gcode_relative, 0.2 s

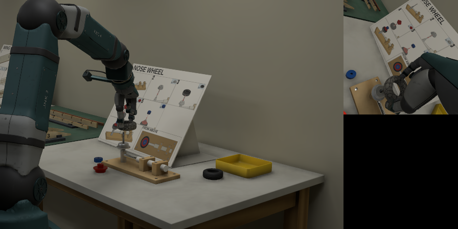R 525 319 981, 0 0 -100, 84 54 0, 33, tips 15 14 124, 15 79 125, 6 44 64. Base. Camera -364 -1057 1314, 60 78 -18, 80 -61 2

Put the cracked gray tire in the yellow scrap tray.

G91 G1 X9.1 Y-23.9 Z5.3 A0.0 B0.0 C-2.7 S18.5
M100 (middle) 0.0 1.0 -1.5
